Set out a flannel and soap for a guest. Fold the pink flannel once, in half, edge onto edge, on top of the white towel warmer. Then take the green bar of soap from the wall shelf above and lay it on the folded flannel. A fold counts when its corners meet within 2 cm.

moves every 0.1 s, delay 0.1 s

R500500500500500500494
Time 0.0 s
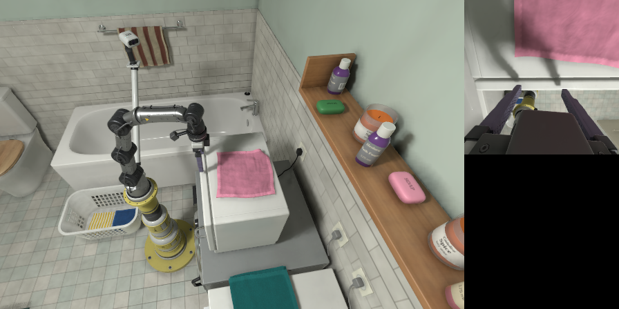C551 R465687392500600500505500400080e396644405

R505498502500500498500
R513495504500500495483
R524491508501500491500
R533487511501501487489
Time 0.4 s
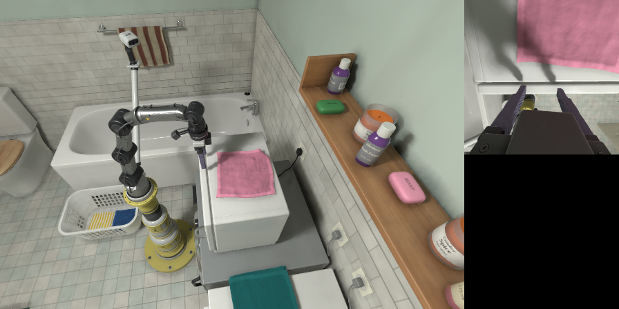C551 R469685394505600500505500400061e397644405

R539488513500501485500
R541492514501501484490
R542497514501500483500
R542501513501500483492
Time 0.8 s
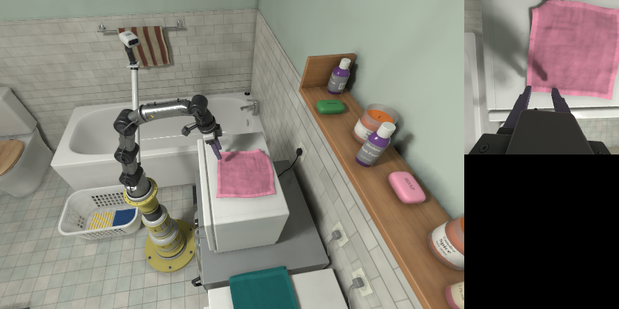C551 R486681399527596501504500400040e401645406

R541504514501501483500
R540505513501501484496
R534504511500501486500
R525503508500500490500
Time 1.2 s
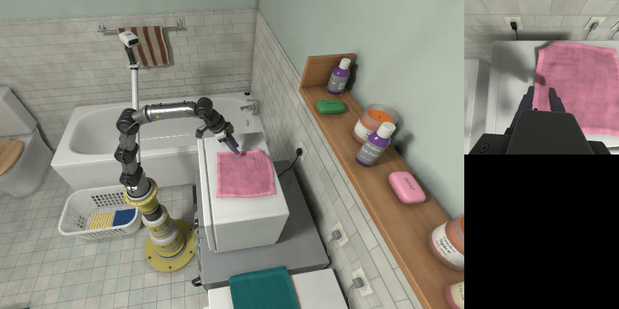C551 R504683405549587502503500400028e402646408

R514501505500500494500
R505501502500500497500
R501500500
hold
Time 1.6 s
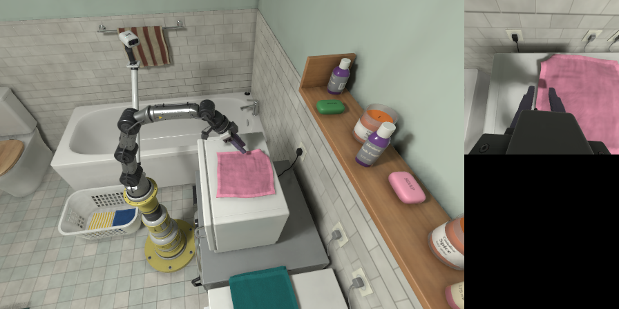C551 R509683407556583501503500400028e403646408

hold
hold
R500505500
R500509500
R500511500500499499500
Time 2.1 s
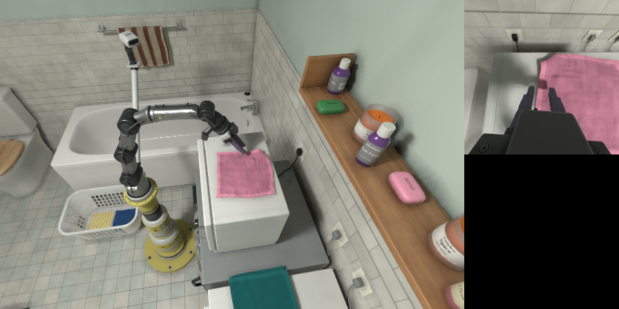C551 R509685407556583501503500400028e402646408

R500512500
R500511500500499499500
R500509501
R500506500
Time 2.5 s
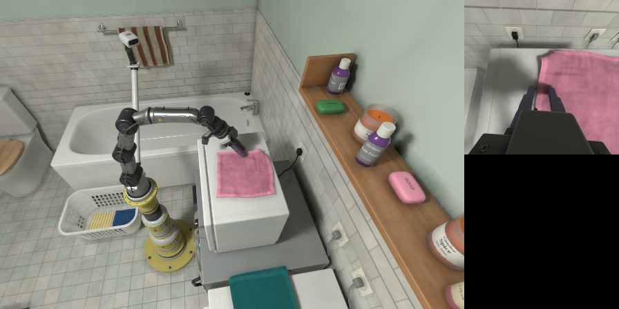C551 R509689407557582502504500400028e401646408

hold
hold
R500504500501500501497
hold
hold
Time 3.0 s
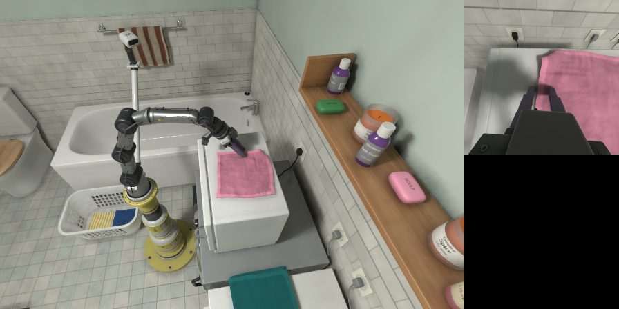C551 R509689407558582502505500400027e400646408

R500504501500500501497
hold
R500504501500500501497
hold
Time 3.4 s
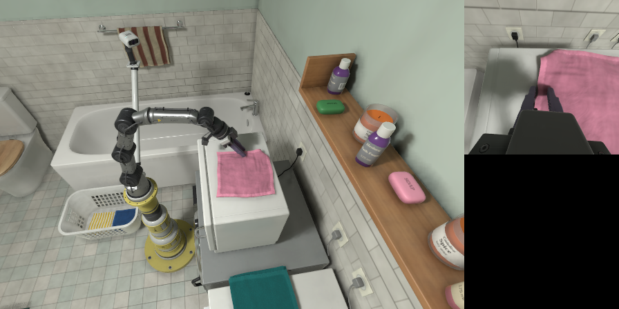C551 R509689407558582502504499400022e400646408

R500504501501500501497
hold
R500504501500500501497
hold
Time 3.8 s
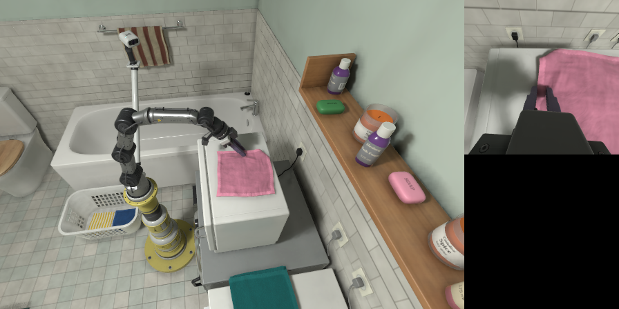C551 R509689407558581502504500400017e400646408

R500504501501500501497
hold
R500504501500500501497
hold
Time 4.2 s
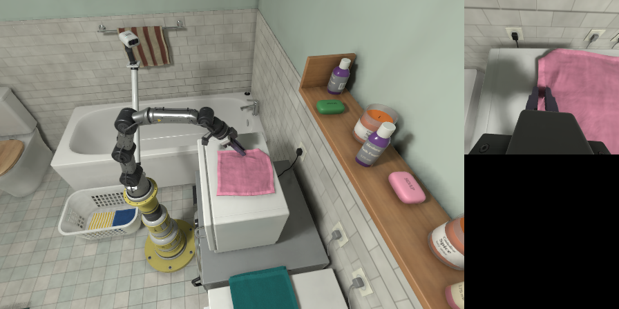C551 R509689407558581502504500400011e400646408

R500504501500500501497
hold
hold
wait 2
R500496497505499501508
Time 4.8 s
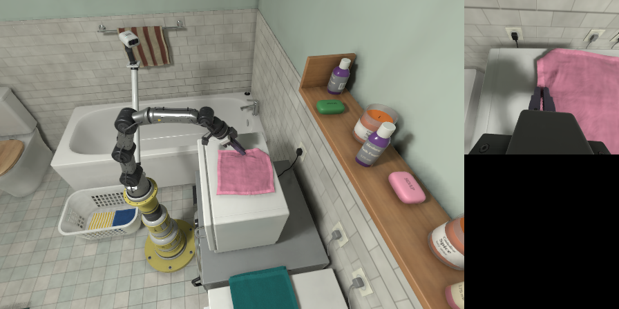C551 R509689407558581502504499400004e400646408

R500489492509499501500
R500486489513500501500
R500487488515500501500
R501490486516500501500
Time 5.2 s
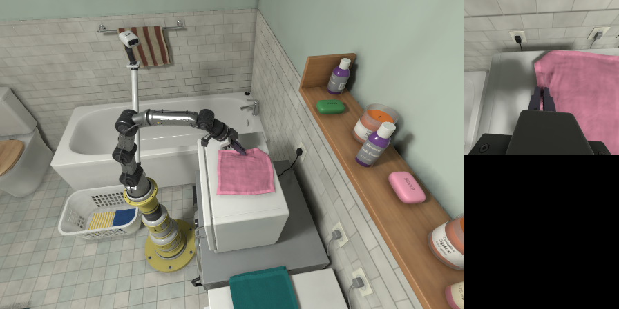C551 R509686404557581512504511401004e402646406

R501493485516500501500
R501496483515500500500
R501497481515500500500
R501497480516500501500
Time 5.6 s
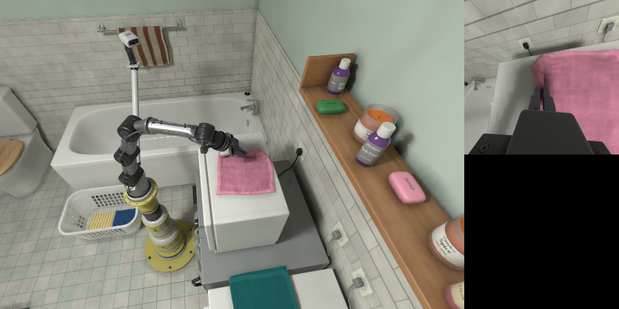C551 R509682397556576533504537407004e407649397

R501495479516500501500
R500492475513500500500
R500490471511500500500
R501491466508500501500
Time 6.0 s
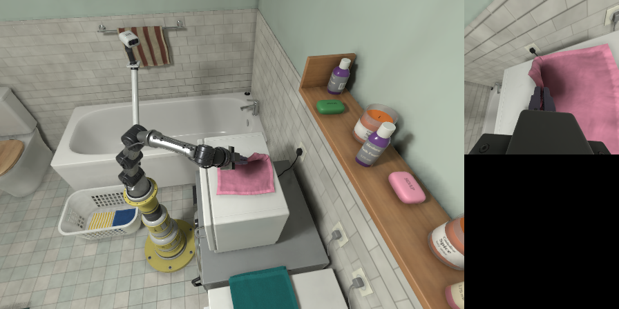C551 R510680388555569547504554416004e411652391

R502495462505500501500
R501500461
R501506462
R501512468
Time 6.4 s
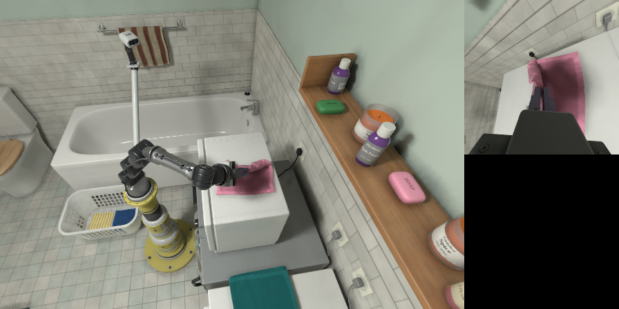C551 R510678372555565553503561421004e418659378

R501517477
R501517489
R501515497
R500509500
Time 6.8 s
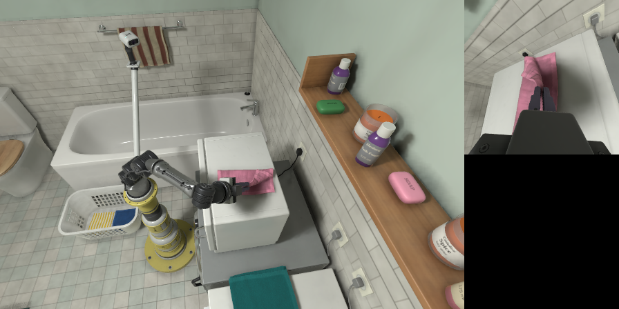C551 R510684362555565553503561421004e421663372

R500503500500500500500
hold
hold
hold
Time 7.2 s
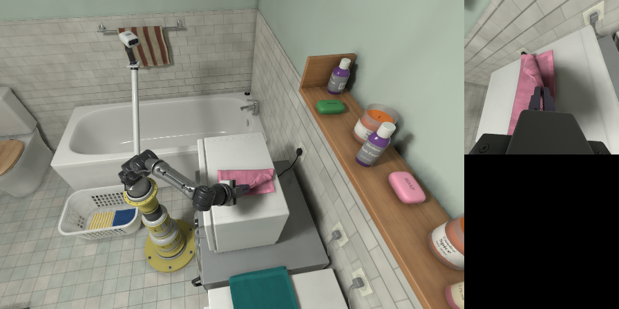C551 R510686362555565553504561421004e420663372

hold
hold
hold
hold
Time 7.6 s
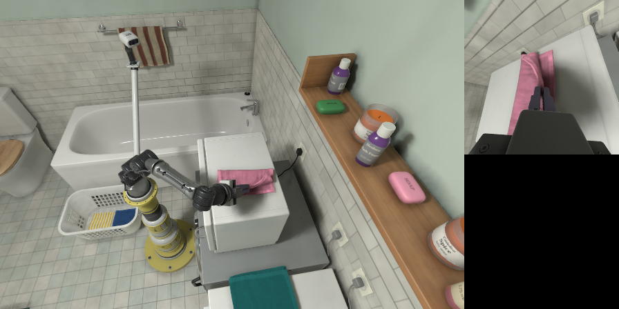C551 R510686362555565553503561421004e420663373

hold
hold
hold
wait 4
R500500500500500500514
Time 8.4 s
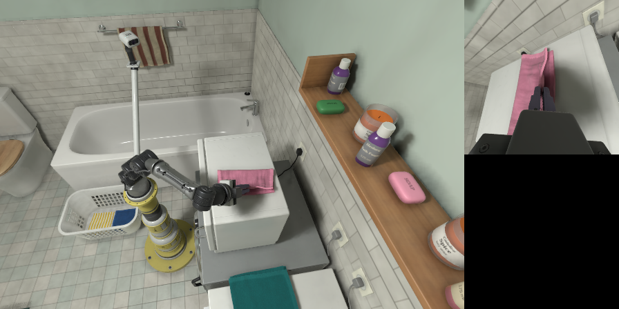C551 R510686362555565553503561421004e420663373

hold
hold
hold
R499498500500500500503
